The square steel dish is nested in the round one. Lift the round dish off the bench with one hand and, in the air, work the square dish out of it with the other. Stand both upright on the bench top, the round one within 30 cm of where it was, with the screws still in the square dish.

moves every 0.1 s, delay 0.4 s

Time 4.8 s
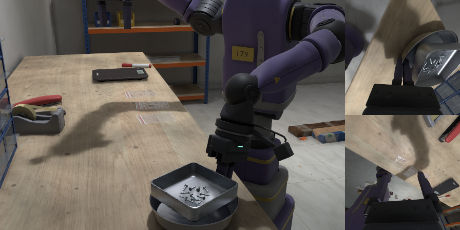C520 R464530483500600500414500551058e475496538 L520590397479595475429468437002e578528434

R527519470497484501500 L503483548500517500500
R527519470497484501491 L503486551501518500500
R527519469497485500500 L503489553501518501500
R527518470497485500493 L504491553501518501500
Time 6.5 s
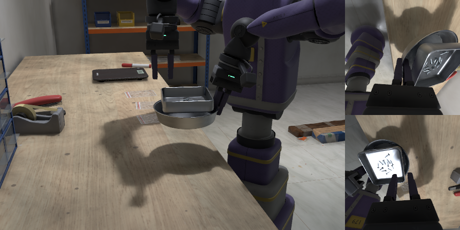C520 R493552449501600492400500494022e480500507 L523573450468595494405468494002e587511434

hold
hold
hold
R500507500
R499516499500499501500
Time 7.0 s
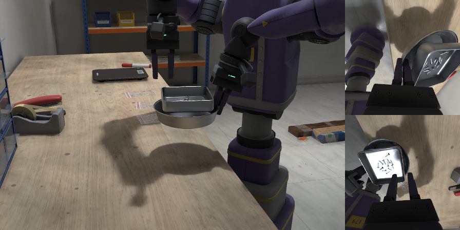C520 R493552449501600492400500494022e480500508 L523573450468595494406468494002e588510434

R500522499
R501524499 L501499501
R501520500
R501515501
R501508501
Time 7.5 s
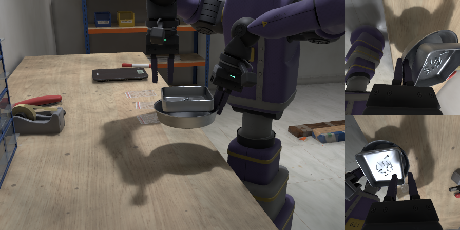C520 R493557448500600492400499493022e479503506 L523573450468595494406468494002e588510434

hold
hold
R501499501500500500478
hold
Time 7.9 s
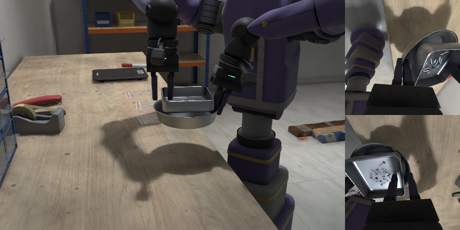C520 R493565448500600492400499493022e479506505 L523573450468595494406468494002e588510434

hold
hold
R500498502
R500493502
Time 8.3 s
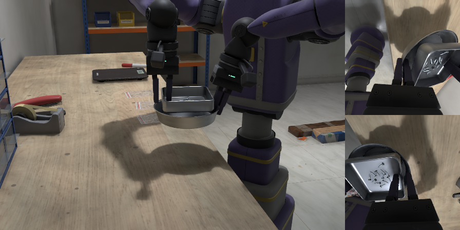C520 R493565447500600492400499493003e479506505 L523573450468595494406468494002e588510434

R499488501
R496487501
R494488500
R496492501
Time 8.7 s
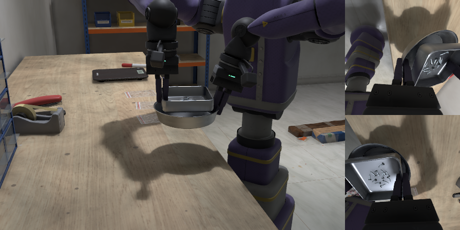C520 R493564448500600492400499493002e479506505 L523573450468595494406468494002e588510434

R499497501
hold
hold
R495499505500502499500 L501501496
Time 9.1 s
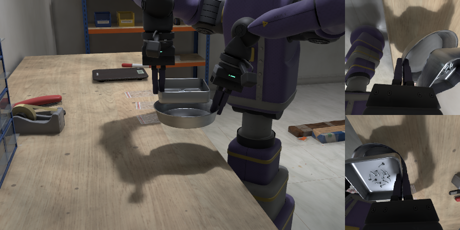C520 R490560447500600492400499493002e479504506 L523573450468595494406468494002e588510434

R487500511500505499500 L500504489
R476502518500509500500e491501516 L500507479
R468506522500512500500e489503520 L500509470
R467515523500513500500e486514520 L499512464
R472524520500511500500e487520516 L499513461499501501500
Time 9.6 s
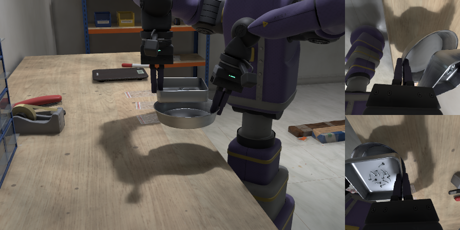C520 R488560449500600492400500495002e477505508 L523573448468595494406468494002e588512434

R482533514500507500500 L500513460
R491538508500504500500 L500514462
R497539504 L501517471
R501538502 L501518482
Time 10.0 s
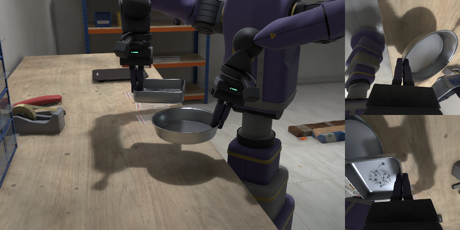C520 R475565457499600492401500513002e471509518 L522578434468595494406468494002e591517432

R502534501 L501517492
R502527501 L501516498
R502518501 L501513501
R502511501 L501508502
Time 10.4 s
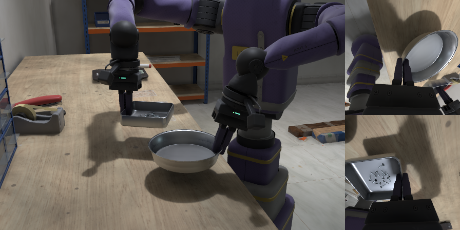C520 R471580460499600492402501518002e470516518 L521585420468594494406467495002e590522432

L501503502
R501501502
hold
hold
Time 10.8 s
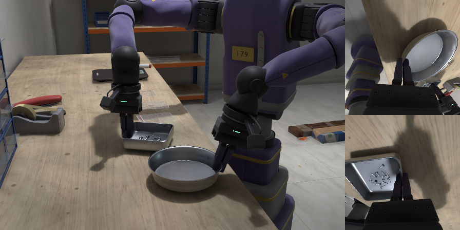C520 R471594460499600492402501518002e470522515 L521593417468594494406467495002e588527432

R501501501500500500516 L501501501500500500516
hold
hold
hold
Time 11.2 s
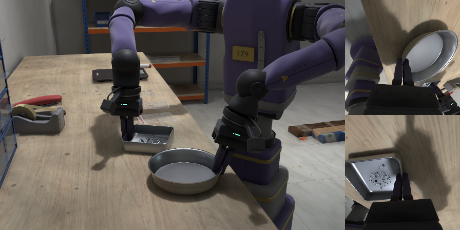C520 R471594460499600492402501518002e470522515 L521593418467594494406467495002e588527432

hold
hold
R502495502 L503495502
R501488502 L505489502
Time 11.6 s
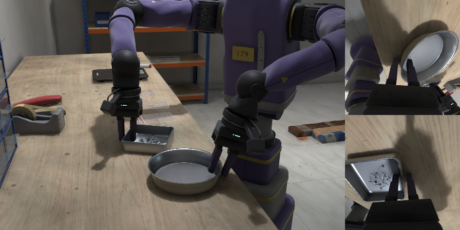C520 R471595460499600492402501518018e470523515 L521594417467594494406467495018e588527432

R501478503 L508480502e507488500
R502468504 L511470503e510482500
R502461504 L514462504
R502457504e502481506 L516459504
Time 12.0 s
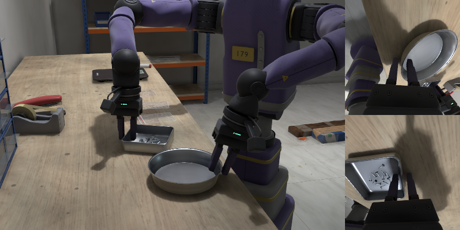C520 R471592460499600492402501518018e469521516 L522591418467594494406467495018e589526431

R502461504e503482504 L514464504
R502473503 L510475503
R501484502 L505485501
hold
